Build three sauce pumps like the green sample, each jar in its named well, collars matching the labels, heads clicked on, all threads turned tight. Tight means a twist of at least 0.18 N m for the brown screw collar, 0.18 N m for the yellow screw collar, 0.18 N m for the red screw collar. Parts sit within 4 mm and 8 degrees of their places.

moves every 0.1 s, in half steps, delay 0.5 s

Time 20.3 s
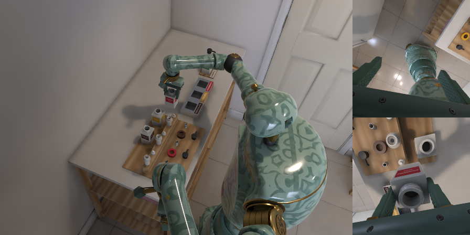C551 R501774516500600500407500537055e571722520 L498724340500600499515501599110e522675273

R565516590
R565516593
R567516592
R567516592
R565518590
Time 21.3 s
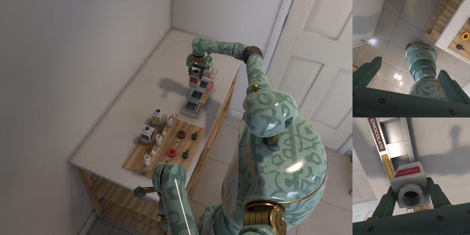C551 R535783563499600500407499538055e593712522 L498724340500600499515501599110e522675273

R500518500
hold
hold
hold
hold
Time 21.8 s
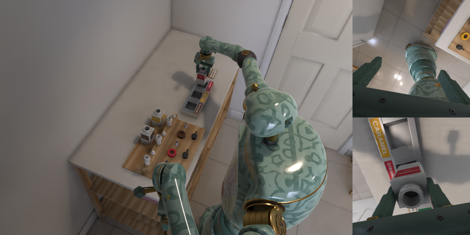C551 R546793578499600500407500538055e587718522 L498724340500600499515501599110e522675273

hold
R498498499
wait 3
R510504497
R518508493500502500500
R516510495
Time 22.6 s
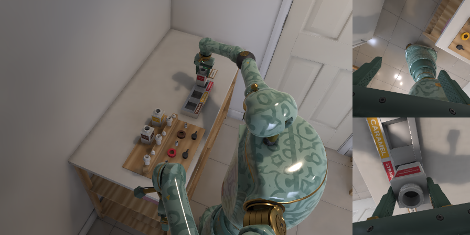C551 R546795578500600500407500537055e586720522 L498724340500600499515501599110e522675273

R507510498
R500510500
R500508500
R500504500
hold
hold
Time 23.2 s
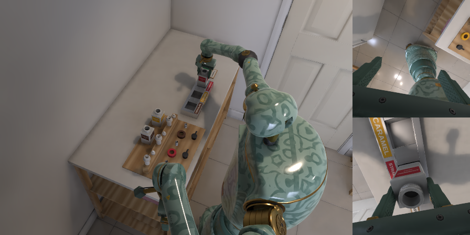C551 R548797577500600500408500538055e588719522 L498724340500600499515501599110e522675273

hold
hold
hold
R503498500
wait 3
R500514500
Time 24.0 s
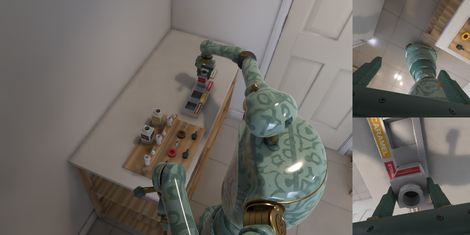C551 R548798578500600500408500538055e588720522 L498724340500600499515501599110e522675273

R500528500
R500532500
R500526500
R502516501
R500510500
hold
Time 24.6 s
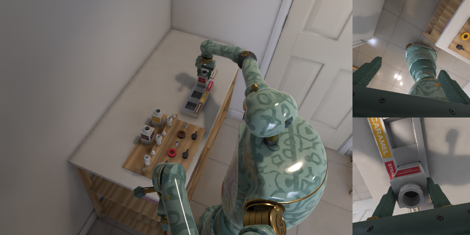C551 R548799578500600500408500538055e587720522 L498724340500600499515501599110e522675273

hold
hold
R500502500500500500516
hold
hold
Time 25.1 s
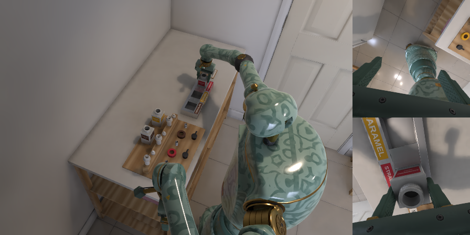C551 R548805578500600500408500538055e585724521 L498724340500600499515501599110e522675273

hold
R503484500
R503460500
R500432497499508502500
R496412492499524502500
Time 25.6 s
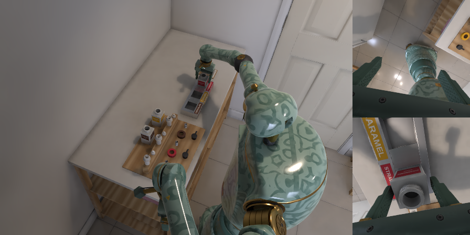C551 R548805578500600500408500538071e585724521 L498724340500600499515501599110e522675273

R483414475500534500500
R466434448498538499500
R450460426498540499500
R443482416498540499500
R440496413497540500500
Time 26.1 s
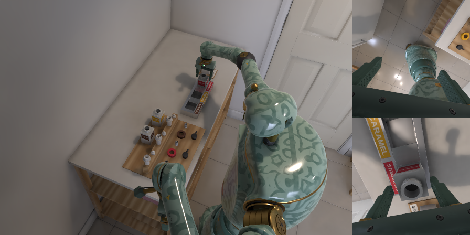C551 R548798578500600500408500540071e588720522 L498724340500600499515501599110e522675273

R437504414497540500500
R434506414499540502500
R433504416499540502500
R432502417498540499500
R431504419498540499500
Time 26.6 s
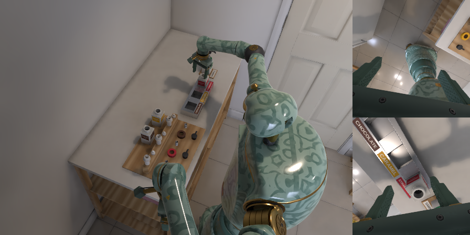C551 R539783564500600501427500568071e595710522 L498724340500600499515501599110e522675273

R428504422498540499500e450536498
R427504424499540502500
R423502426499540502500
R423506429498540499500
R421504432498540499500
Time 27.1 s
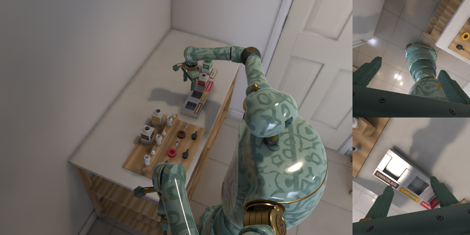C551 R522784542500600501455499589071e590715522 L498724340500600499515501599110e522675273

R421504432500540500500
R423506433500540500500
R426510438500540500500
R440518453500540500500
R466526472499538502500
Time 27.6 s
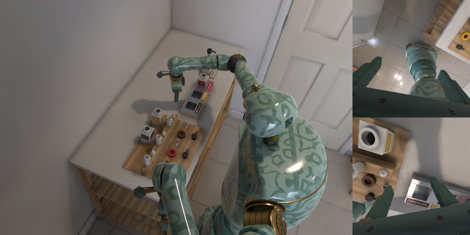C551 R502786523500600500490500599071e574725520 L498724340500600499515501599110e522675273

R487526488500530503500
R497514498502516501500
R500502500500504500500
hold
hold
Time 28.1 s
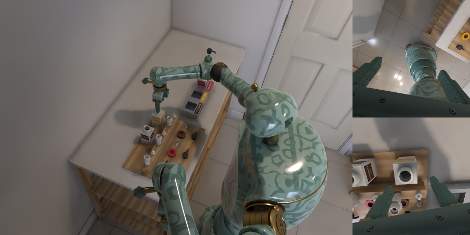C551 R483788507501600500525500597071e555731513 L498724340500600499515501599110e522675273

R503532500
R504562501
R503568500
R503552500
R501528498
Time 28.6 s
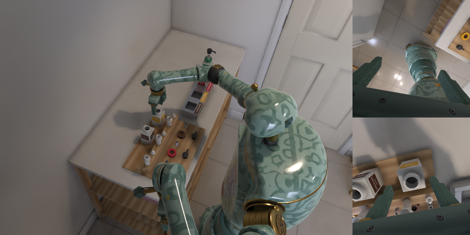C551 R481792506500600500539500592071e553733511 L498724340500600499515501599110e522675273

hold
R500500500
hold
R502500501500498500479
hold
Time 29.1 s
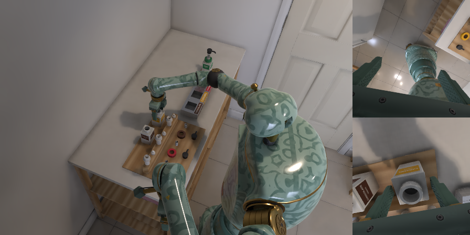C551 R482804506500600500538500592071e553738509 L498724340500600499515501599110e522675273

hold
hold
R500494500
R500472500500502500494
R501444498
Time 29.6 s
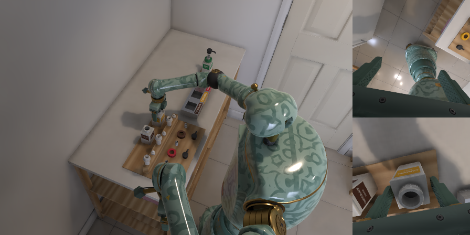C551 R482806506500600500538500593060e553739509 L498724340500600499515501599110e522675273

R503418500500500500500
R508404503
R526412522
R551434542
R569466561
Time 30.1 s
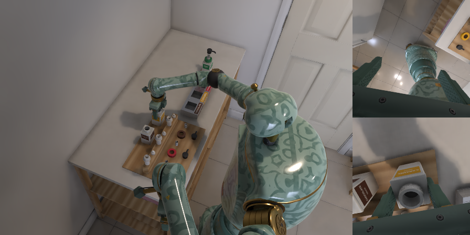C551 R482802506500600500538500592056e553738510 L498724340500600499515501599110e522675273

R579494568
R582508571
R581512569
R581514569
R580516569500502500500
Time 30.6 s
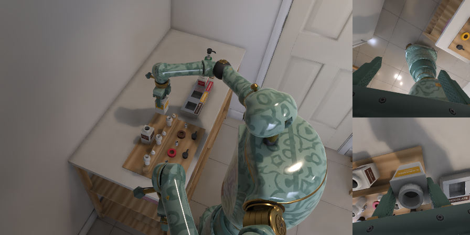C551 R488782511499600500538500593056e559728515 L497724340500600499515501599110e522675273

R582516571
R580514569
R580514569
R582516568
R577520564
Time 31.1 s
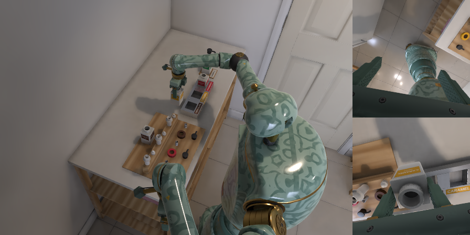C551 R509785529500600500538500593056e579722521 L498724340500600499515501599110e522675273

R569524558
R546528542
R525530521
R508520506
hold
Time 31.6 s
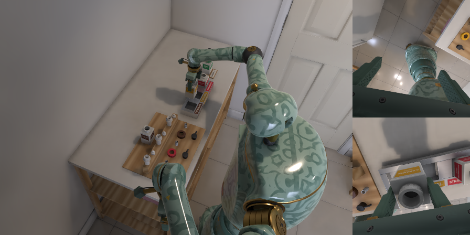C551 R530789547500600500538500592056e593712522 L498724340500600499515501599110e522675273

R501500498502500501500
hold
hold
R500502500
R498506499500498500500
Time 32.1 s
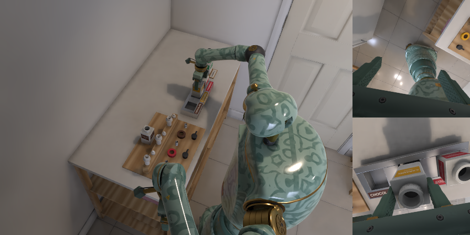C551 R539795555500600500538500592056e595711522 L498724340500600499515501599110e522675273

R498506499
R500504500
R500506500
R500508500
hold
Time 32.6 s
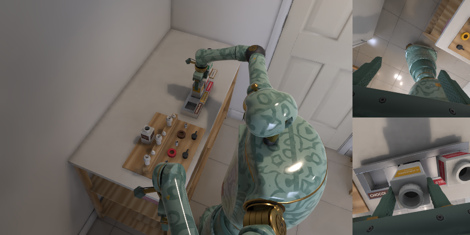C551 R539796554500600500538500593056e595711522 L498724340500600499515501599110e522675273

hold
hold
R501512498
R501526498
R501532498
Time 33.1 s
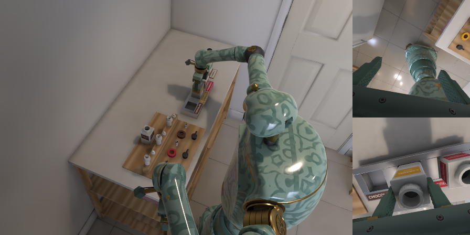C551 R538798555500600500538500593056e595711522 L498724340500600499515501599110e522675273

R500526500
R501518498
R501510498
hold
R500500500
hold
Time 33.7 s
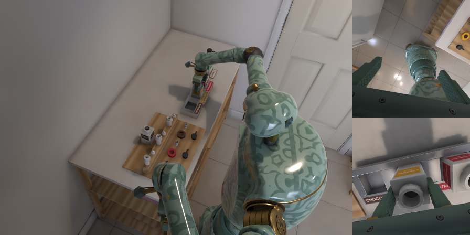C551 R538802554500600500538500593056e593713522 L498724340500600499515501599110e522675273

hold
R500500500500500500515
hold
hold
hold
R502482501
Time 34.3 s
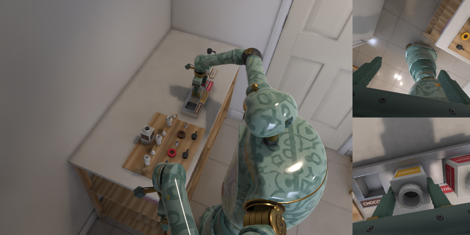C551 R538805554500600500537500593056e593715522 L498724340500600499515501599110e522675273

R502456501
R500426497
R496406492
R482408477
R458430452
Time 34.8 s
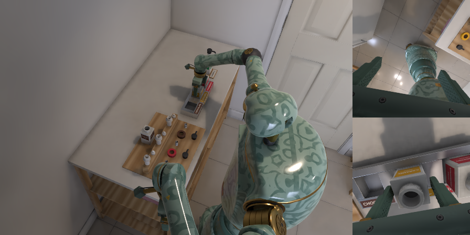C551 R538805554500600500537500593071e592715522 L498724340500600499515501599110e522675273

R440460430
R429484418
R426498415
R426504415
R426506415
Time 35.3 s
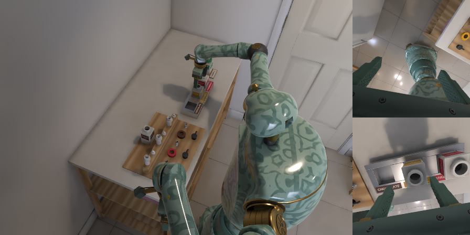C551 R536785551500600501538500593071e597707521 L498724340500600499515501599110e522675273

R427506414e438544496
R427506414e433540493
R426506415
R427508417
R427506417
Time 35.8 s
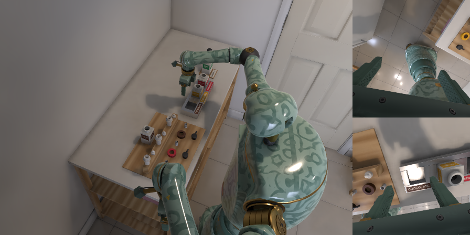C551 R517783531500600501538499593071e590714522 L498724340500600499515501599110e522675273

R427506414
R427506414
R429506415
R427506417500500500500
R429508418
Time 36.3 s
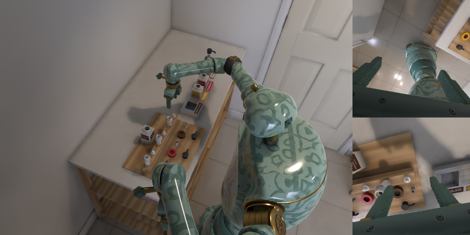C551 R498785509500600500538500593071e572726520 L498724340500600499515501599110e522675273

R432512420
R448520436
R467528461
R485526484
R496516495
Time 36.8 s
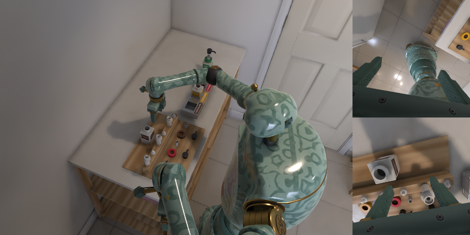C551 R479787487500600500538500593071e550733510 L498724340500600499515501599110e522675273

R502504501
hold
hold
hold
R499530502
